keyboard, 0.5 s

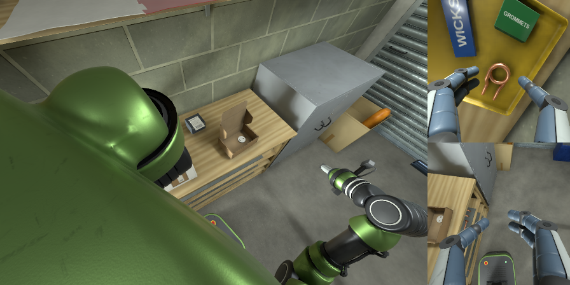R 440 520 191, 46 77 45, 70 0 -72, 32, tips 0 -25 145, 12 24 146, -12 24 147. L -562 882 577, -7 99 -8, -74 0 67, 67, tips 0 43 146, 12 -42 146, -12 -41 147. Base. Head 46 57. Camera 930, 0 84 54, 100 0 0

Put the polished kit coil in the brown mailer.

L> f16
